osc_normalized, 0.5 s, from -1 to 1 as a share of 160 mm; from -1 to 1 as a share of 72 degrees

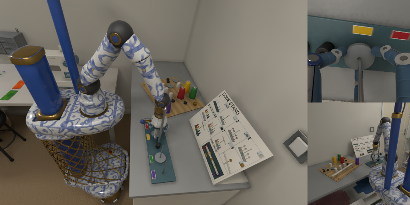R 423 -136 901, 0 1 -100, 34 94 1, 50, tips 0 -32 146, 30 17 146, -28 17 146. Base. Camera 286 -667 1603, 13 74 -66, 99 -10 9

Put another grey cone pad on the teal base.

[0.000, 0.000, 0.000, 0.000, 0.000, 0.000, 0.17, 0.000, -0.064, 0.010, 0.075, 0.042, 0.014, -0.070, 0.037, 0.014, 0.000, 0.000, 0.000]
